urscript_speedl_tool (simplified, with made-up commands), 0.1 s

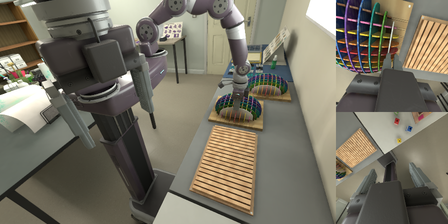R -95 137 189, 0 100 1, -75 0 -66, 94. L 306 506 692, 1 100 1, -45 1 -89, 9. Base. Camera 613, -8 58 81, 99 13 0

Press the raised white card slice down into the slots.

right: speedl(in_tool([0.000, 0.000, 0.000, 0.00, 0.00, 0.00]), a=5)
right: rq_move(0)
left: speedl(in_tool([0.010, 0.001, 0.032, 0.00, 0.00, 0.00]), a=5)
left: rq_move(228)
set_base([0.000, 0.000, 0.00])
